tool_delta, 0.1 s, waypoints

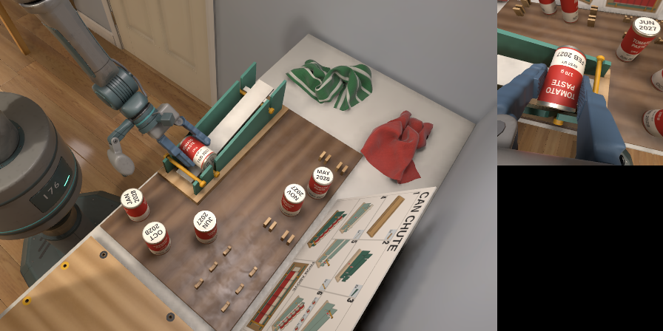R -111 803 490, 64 69 -33, -61 20 -77, 53. Base. Camera 885, 4 86 51, 100 -5 0

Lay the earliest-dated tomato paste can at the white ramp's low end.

R496500504502500499490 B500500500
